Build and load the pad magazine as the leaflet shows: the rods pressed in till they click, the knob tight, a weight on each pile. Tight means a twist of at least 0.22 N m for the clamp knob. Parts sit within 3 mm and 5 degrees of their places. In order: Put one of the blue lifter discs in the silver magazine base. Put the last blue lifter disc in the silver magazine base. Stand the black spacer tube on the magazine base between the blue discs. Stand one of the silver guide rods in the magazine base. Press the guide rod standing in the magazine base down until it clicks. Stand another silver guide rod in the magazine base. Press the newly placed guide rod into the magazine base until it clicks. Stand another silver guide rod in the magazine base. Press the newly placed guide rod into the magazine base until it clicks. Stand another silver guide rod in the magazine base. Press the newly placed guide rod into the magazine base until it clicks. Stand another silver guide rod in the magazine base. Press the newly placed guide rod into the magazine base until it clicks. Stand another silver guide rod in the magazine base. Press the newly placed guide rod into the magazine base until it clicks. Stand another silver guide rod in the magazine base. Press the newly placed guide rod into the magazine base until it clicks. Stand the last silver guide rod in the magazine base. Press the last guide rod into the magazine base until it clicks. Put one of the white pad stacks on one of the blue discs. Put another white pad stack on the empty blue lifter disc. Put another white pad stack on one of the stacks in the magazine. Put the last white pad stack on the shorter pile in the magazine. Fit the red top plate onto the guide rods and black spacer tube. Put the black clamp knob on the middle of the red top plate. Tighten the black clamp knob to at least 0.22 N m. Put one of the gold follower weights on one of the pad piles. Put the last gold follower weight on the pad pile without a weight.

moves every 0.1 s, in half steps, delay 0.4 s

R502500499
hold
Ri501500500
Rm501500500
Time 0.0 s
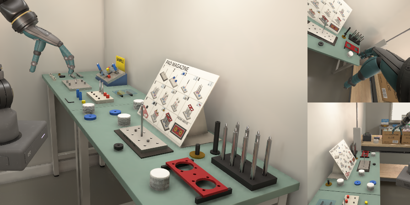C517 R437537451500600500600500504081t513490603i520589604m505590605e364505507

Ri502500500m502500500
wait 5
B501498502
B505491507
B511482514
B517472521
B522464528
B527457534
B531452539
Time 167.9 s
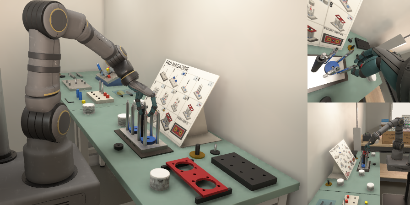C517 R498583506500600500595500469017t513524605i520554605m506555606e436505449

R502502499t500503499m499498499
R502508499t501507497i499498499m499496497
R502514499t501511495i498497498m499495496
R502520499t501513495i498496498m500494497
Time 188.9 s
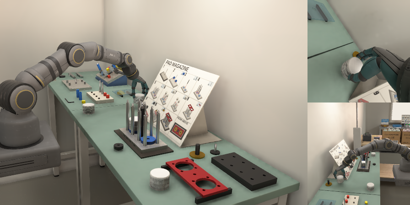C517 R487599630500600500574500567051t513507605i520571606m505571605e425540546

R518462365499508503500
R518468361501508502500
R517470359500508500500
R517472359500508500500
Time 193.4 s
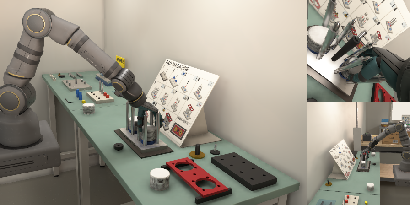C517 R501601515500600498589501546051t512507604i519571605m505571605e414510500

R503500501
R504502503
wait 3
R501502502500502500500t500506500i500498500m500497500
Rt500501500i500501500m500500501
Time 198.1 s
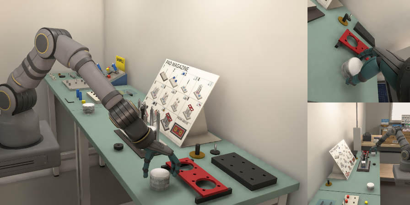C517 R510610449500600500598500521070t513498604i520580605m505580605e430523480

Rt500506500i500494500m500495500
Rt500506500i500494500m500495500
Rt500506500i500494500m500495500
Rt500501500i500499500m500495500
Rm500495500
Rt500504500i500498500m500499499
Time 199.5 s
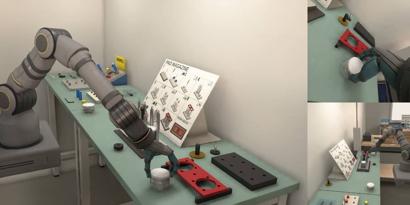C517 R510610449500600500598500521051t512508604i520571605m505571605e430523480

hold
R501480502500498500500
R500458509
R495436537500494500500
R490426569500492500500
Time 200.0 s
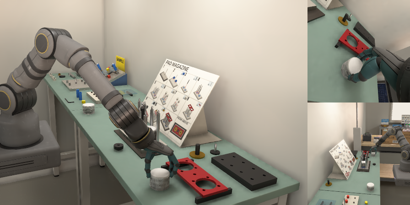C517 R510610449500600500598500521051t512507605i520571605m505571605e430523480

R486424596500490500500
R484422609500490500500
R484422613500490500500
R483420616500488500500
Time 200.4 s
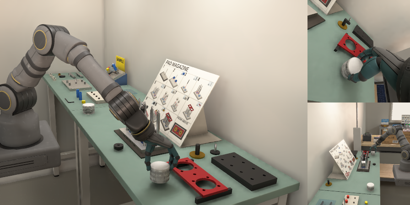C517 R510603452500600500597500523051t512507605i520571605m505571605e429521482

R485422615501488502500
R485422615501488502500t502513499
R485422615501490502500
R483420616500490500500
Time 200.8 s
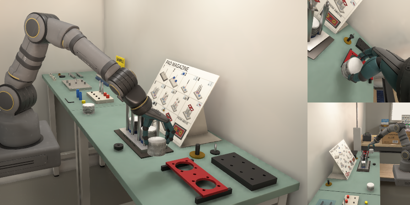C517 R508590469501600500596499528051t512507605i520571605m505571605e420513490

R483422616500488500500
R482426614501488502500
R484444613501486502500
R485468606501486502500
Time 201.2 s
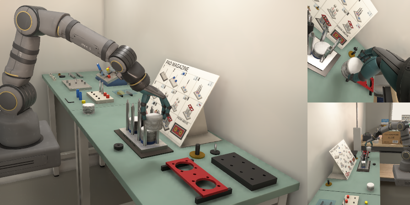C517 R505578488500600500594500534051t513507605i520571605m505571605e410509496

R490504578500488500500
R495532546502490499500
R499534519
hold
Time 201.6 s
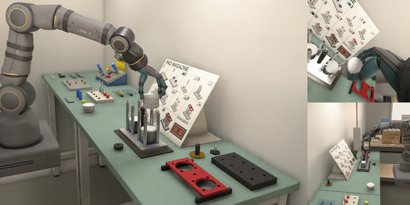C517 R502566507500600500591500541051t513507605i520571605m505571605e403506500

R501508502
hold
hold
hold
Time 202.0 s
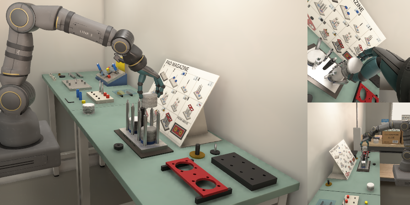C517 R501570515500600500589500546051t513507605i520571605m505571605e402506501

R501502497500500504500
R503504496501500506500
R503514496
R504524498
R502530499
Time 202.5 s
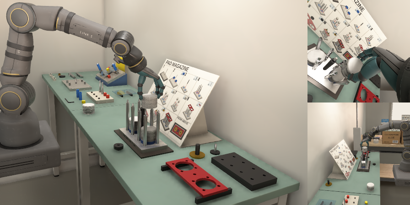C517 R501571515500600500589500546051t513507605i520571605m505571605e403506501

R500536500t500512499
R500550500
R500562500
R502570499
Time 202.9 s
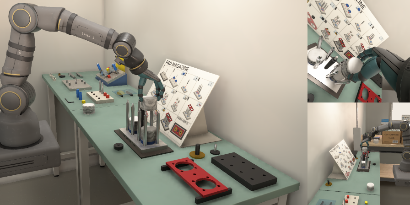C517 R501573515498600501589502546051t513507605i520571605m505571605e404507501

R502568499
R500558500
R500542500
R500526500
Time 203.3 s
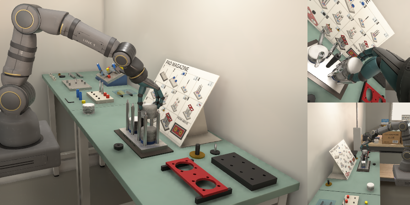C517 R501581515498600501589502546051t513507605i520571605m505571605e406507501

hold
hold
hold
R502500499500502500500t500509500i499495500m500497500
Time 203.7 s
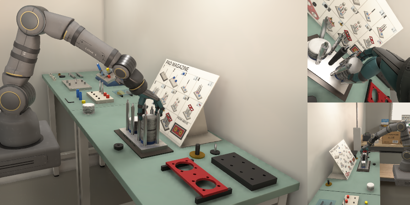C517 R501590515498600501589502546051t513507605i520571605m505571605e410508501

Rt500503500i500498500m500499500
Rt500499500i500501500m500501500
R500498500t500499500m500501500
R500480500t500498500i500502500m500502500
R500456500500498500500t500498500i500503500m500503500
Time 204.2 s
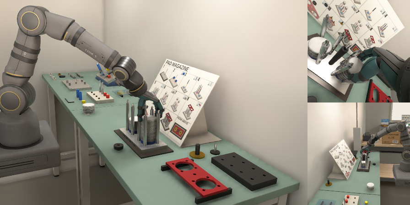C517 R501591515498600501589502546051t513507605i520571605m505571605e411508501

R502420499t500494500i500506500m500506500
R498396505500496500500t500494500i500507500m500507500
R488390525
R473404551500496500500
